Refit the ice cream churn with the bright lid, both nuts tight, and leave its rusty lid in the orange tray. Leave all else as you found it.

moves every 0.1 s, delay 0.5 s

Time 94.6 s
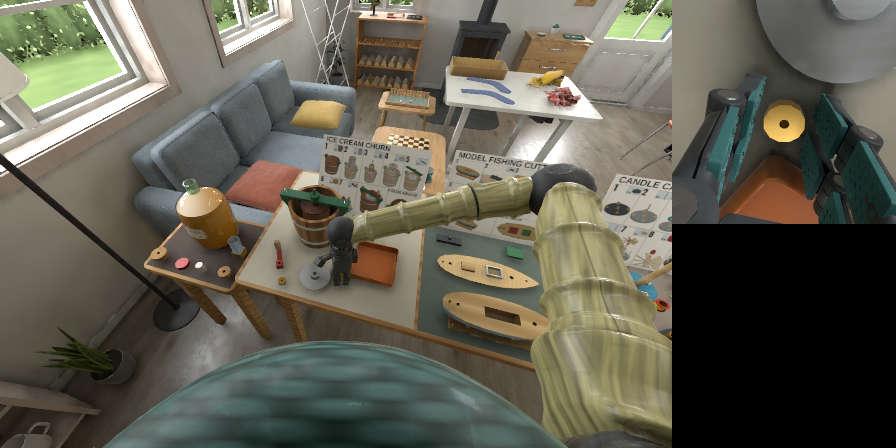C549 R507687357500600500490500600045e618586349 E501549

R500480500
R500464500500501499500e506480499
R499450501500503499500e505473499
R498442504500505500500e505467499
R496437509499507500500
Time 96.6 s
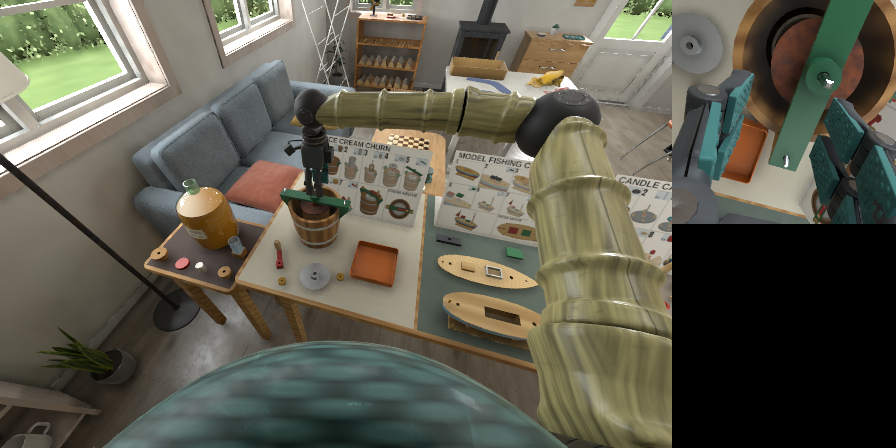C549 R486624404500600499525501597054e596554358 E501549

hold
hold
hold
hold
hold
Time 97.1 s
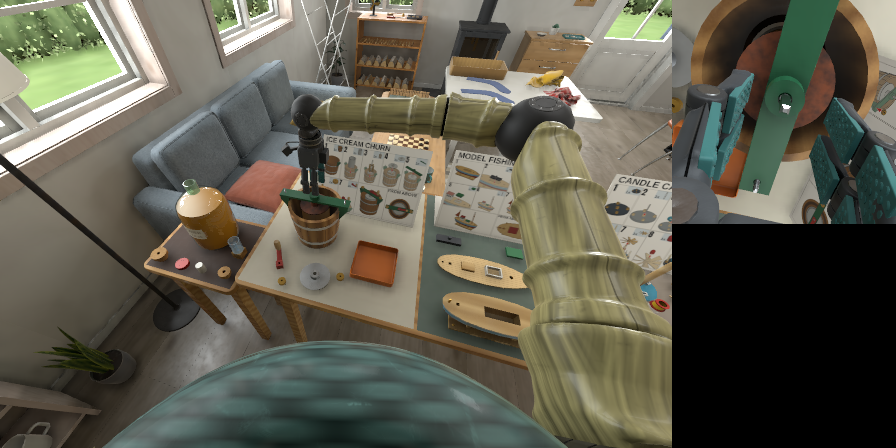C549 R485629408500600500527500596054e593557359 E501549

R499508500
R499517500
R499523500
R500523501
R500519500
R500513499
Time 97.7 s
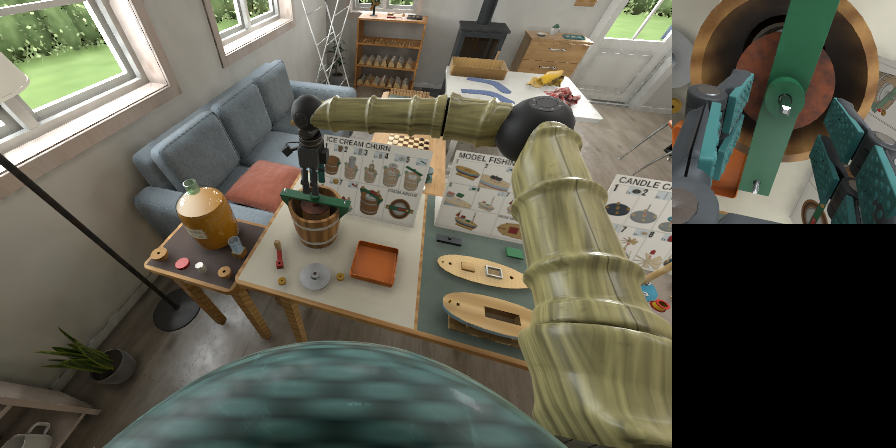C549 R485629408500600500527500596054e593557359 E501549

R499507499
hold
hold
R500499500
hold
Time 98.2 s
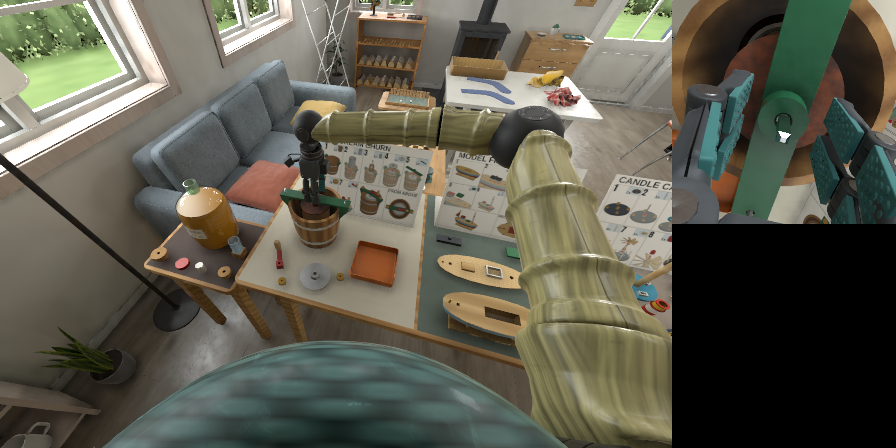C549 R485641408500600500527500596054e592562360 E501549

hold
R500500500500500500460
R500500500500500500460
R500500500500500500460
R500500500500500500462
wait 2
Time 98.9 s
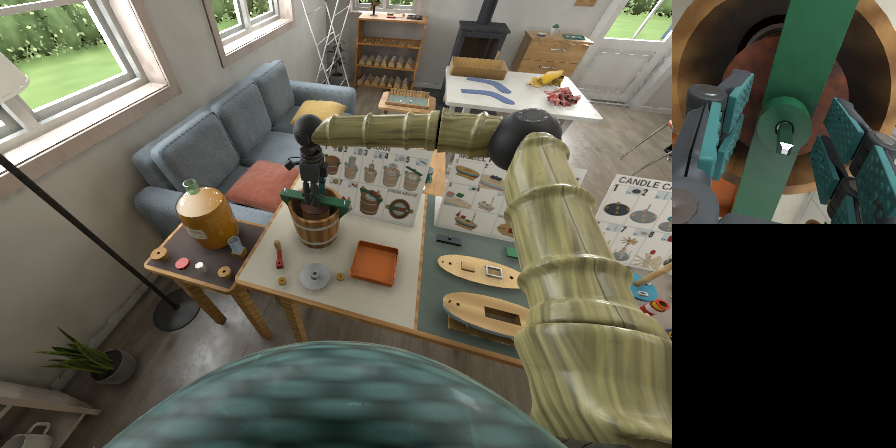C549 R485642408500600500527500596054e592563360 E501549

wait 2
R499492499
R500484499
R500476500
R500473499e501491499
R501471498
R504473494
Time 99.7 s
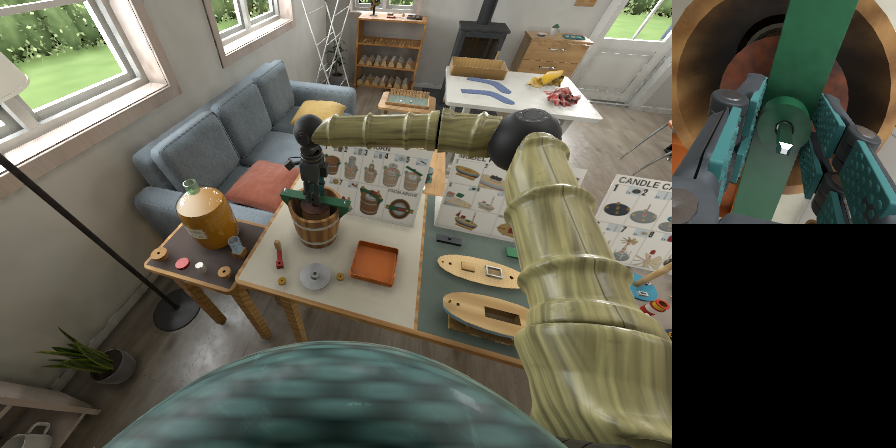C549 R485642408500600500527500596035e592562360 E501549

R513479478
R524488461
R531494451
R533498448e542497482
R533501447e543499480
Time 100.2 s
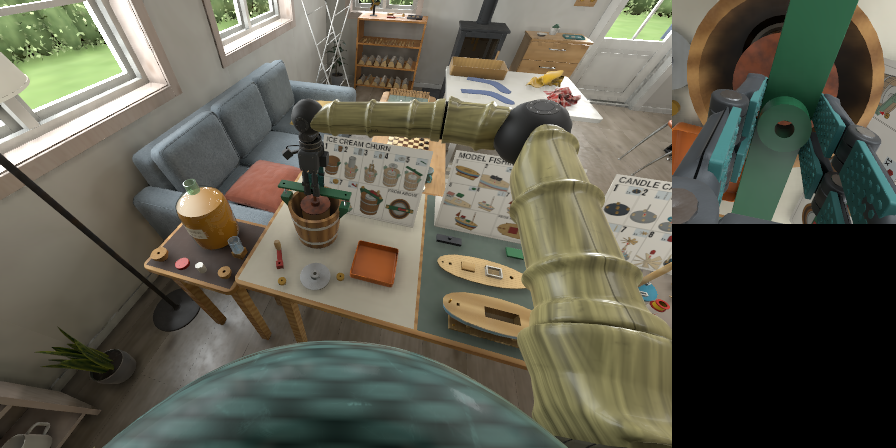C549 R485629407500600500527500596035e595556358 E501549

R533503446e541500479
R533506446e540501478
R533510447e537504478
R532516449e535508478
R531521450e533511478
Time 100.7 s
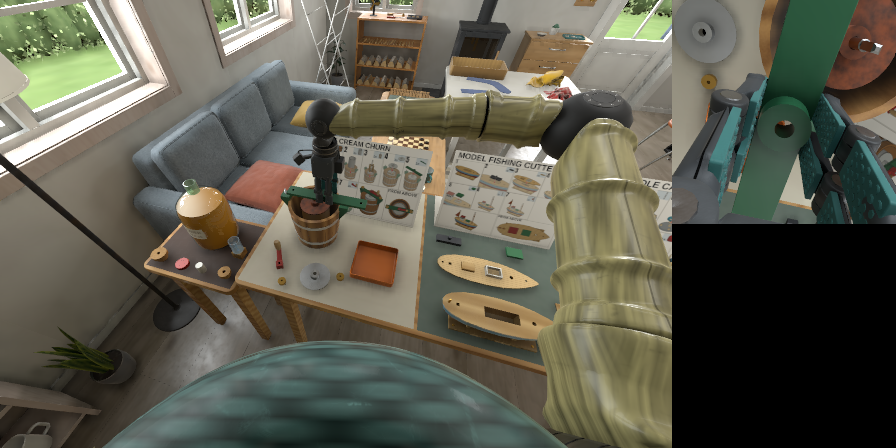C549 R499624385500600501527499596035e616552350 E501549

R529529453e531515479
R527535457e527519481
R523543463e521525485
R518548469e516528489
R513554476e508532494
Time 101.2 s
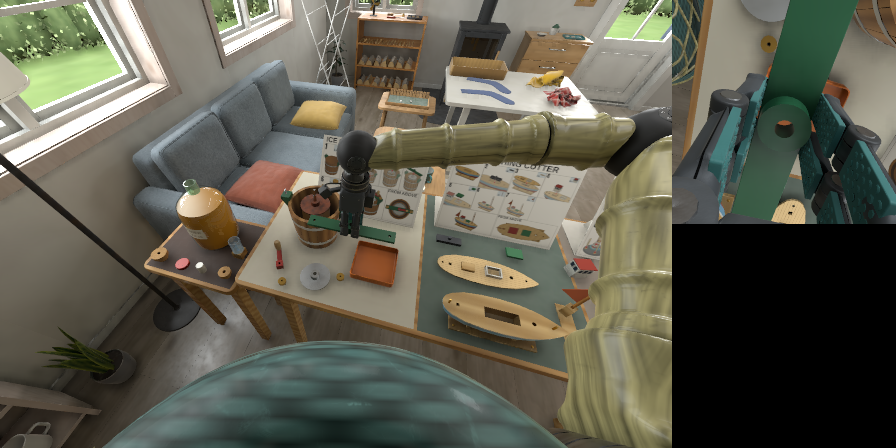C549 R517631357500600501527499596035e636555338 E501549

R510557483
R506558490
R503557494e497535501
R500546498e497531501
R500534499
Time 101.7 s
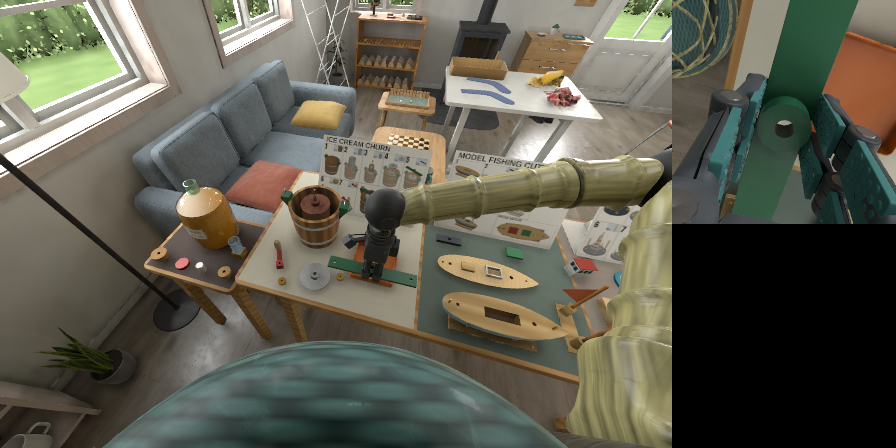C549 R529653337500600500527500596035e646569331 E501549

R499521500
R499514499
R500505500
hold
hold
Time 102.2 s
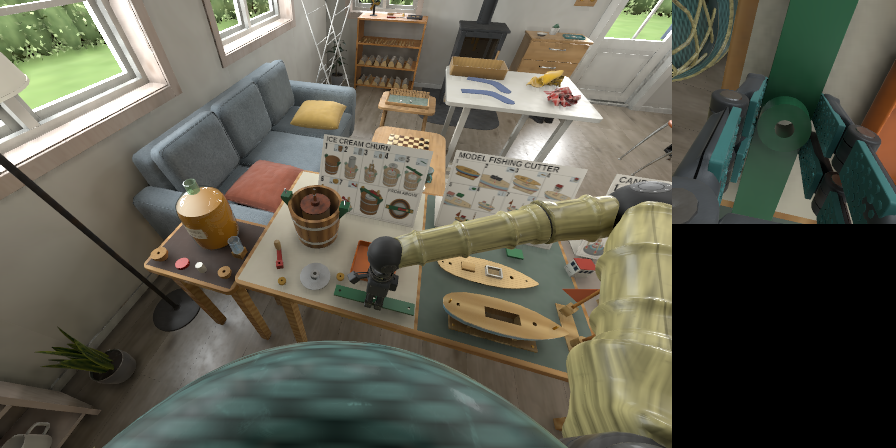C549 R532682333500600500527500596035e645585331 E501549

hold
R500501500500500500518
hold
hold
hold
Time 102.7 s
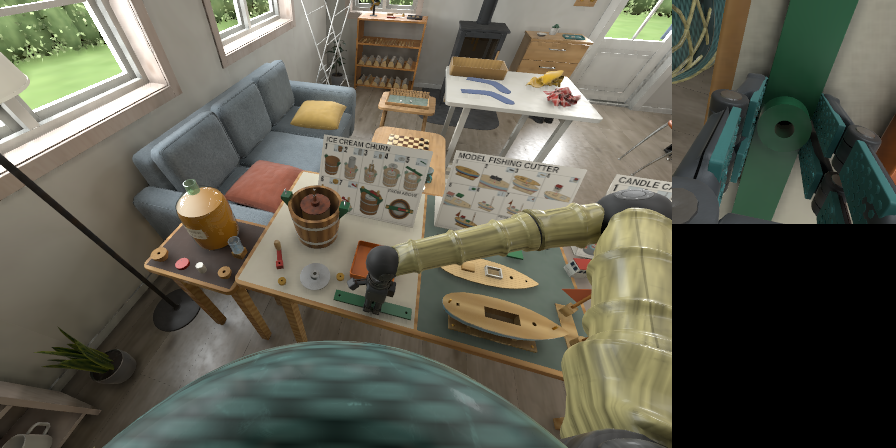C549 R532687333500600500527500596036e644587331 E501549

R499500500
hold
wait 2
R500491500500500500497
R500481500
R499466501
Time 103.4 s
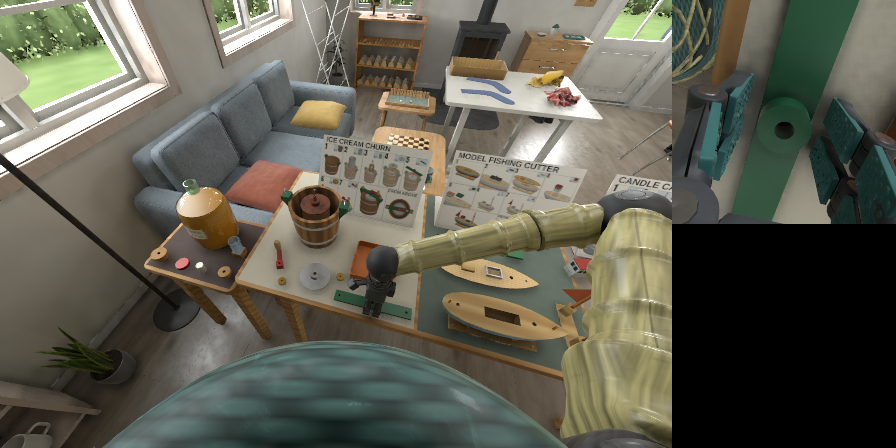C549 R532688333500600500527500596054e644587331 E501549

R498453502e507475497
R496444506e505470498
R493441510
R489441517
R485444523e489467508
R480448530e483473512
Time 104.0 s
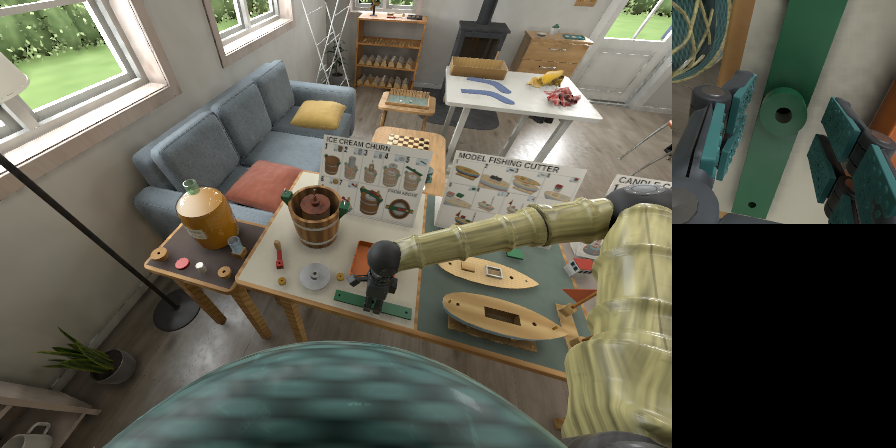C549 R532677334500600500527500596051e646579330 E501549

R477455536e479476515
R473462543e473479519
R470469546e469483521
R468476549e467488522
R467483551e463493523
